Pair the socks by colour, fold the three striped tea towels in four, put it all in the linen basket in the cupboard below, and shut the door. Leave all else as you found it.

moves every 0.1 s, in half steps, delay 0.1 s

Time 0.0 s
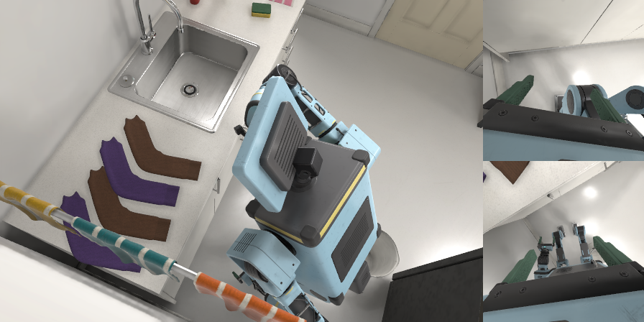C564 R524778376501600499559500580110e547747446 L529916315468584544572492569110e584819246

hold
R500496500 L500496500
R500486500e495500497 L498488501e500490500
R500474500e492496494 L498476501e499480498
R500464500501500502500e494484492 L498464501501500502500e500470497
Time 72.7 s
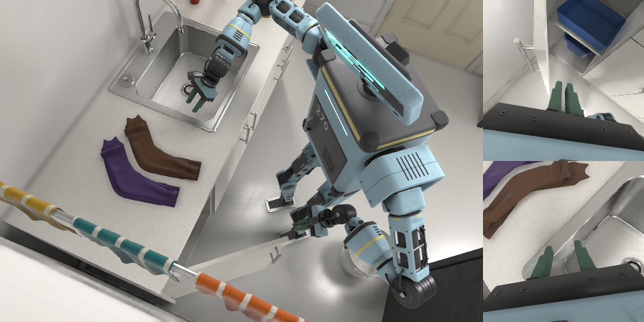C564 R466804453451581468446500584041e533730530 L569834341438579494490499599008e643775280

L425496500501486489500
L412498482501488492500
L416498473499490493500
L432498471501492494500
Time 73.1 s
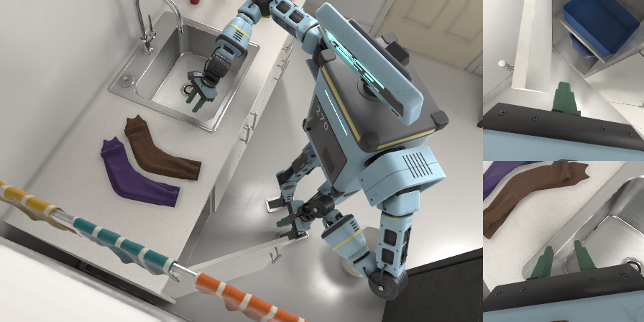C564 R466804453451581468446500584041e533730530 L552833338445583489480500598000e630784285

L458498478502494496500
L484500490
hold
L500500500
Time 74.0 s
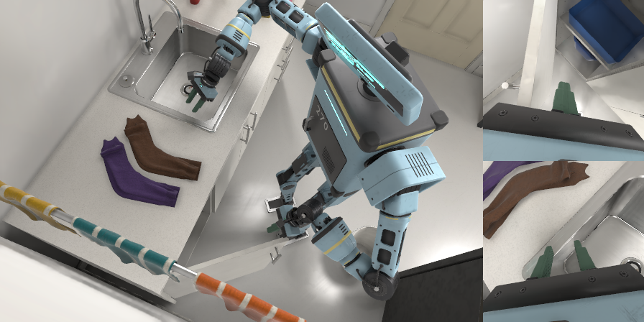C564 R466804453451581468446500584041e533730530 L547833332447584488478500597000e630780282

L517500455
L523500440
L525500427
L523500424
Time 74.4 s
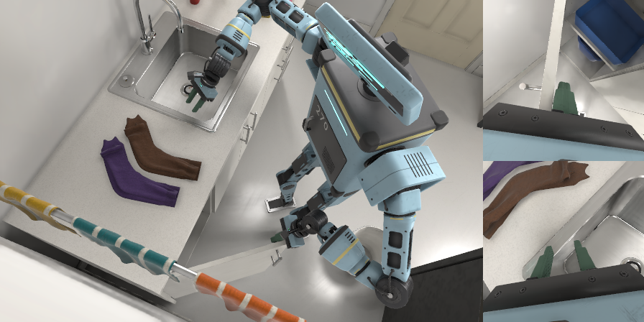C564 R466804453451581468446500584041e533730530 L551833321447584488478500597000e637769274

L520500424
L519500425
L514500423
L512500423
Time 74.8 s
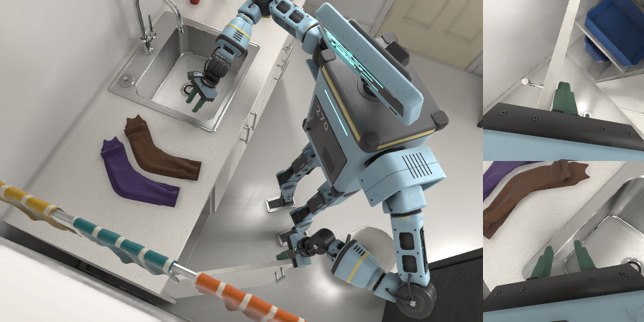C564 R466804453451581468446500584041e533730530 L556833304447584488478500598000e643754269

L510500421
L508500421
L503502422
L499500423
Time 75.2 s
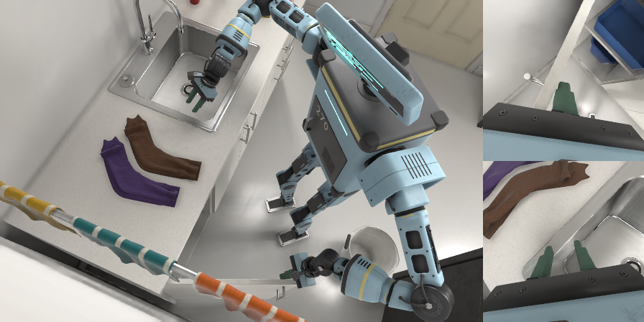C564 R466804453451581468446500584041e533730530 L557833286447584488478500598000e645742266

L496500423
L495500421
L493500435
L494500455
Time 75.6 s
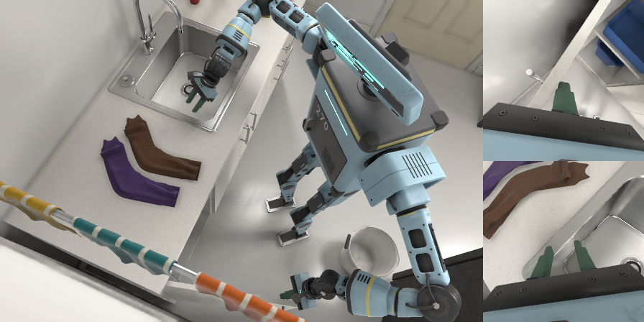C564 R466804453451581468446500584041e533730530 L557833270447584488478500598000e645738266

L496500470
L497500474
L495500475
L494500474
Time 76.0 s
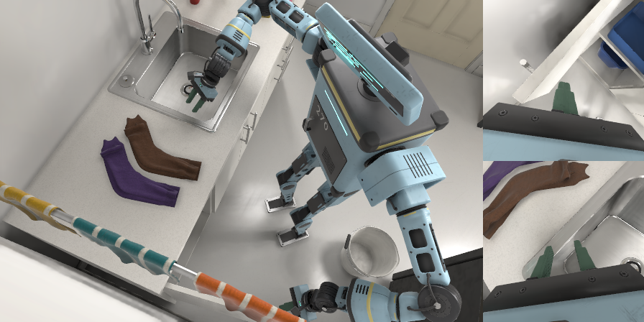C564 R466804453451581468446500584041e533730530 L556833263447584488478500598000e645738266

L494500474
L494500474
L496500483
L498500491
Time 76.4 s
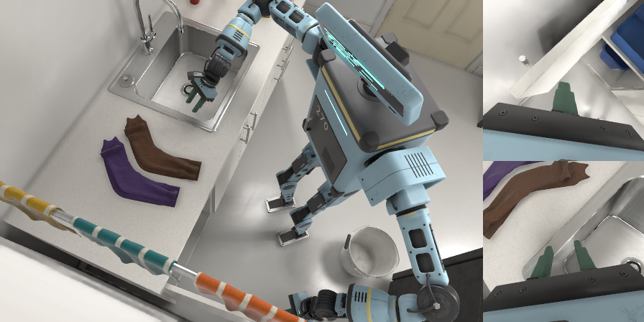C564 R466804453451581468446500584041e533730530 L554833257447584488478500597000e644739266

hold
hold
L498500504
L496498524500506500500
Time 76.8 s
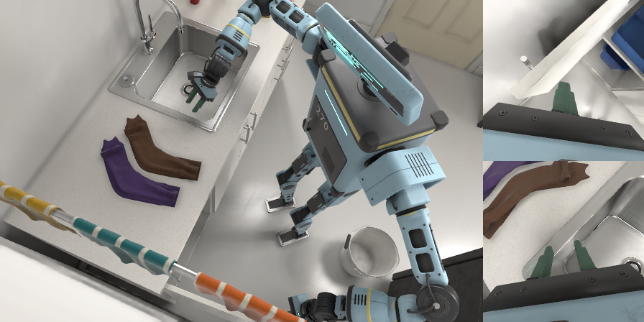C564 R466804453451581468446500584041e533730530 L554833257447584488478500597000e644739266

L491496546499512498500
L485494570499518498500
L478494586500520497500
L474496591500522497500
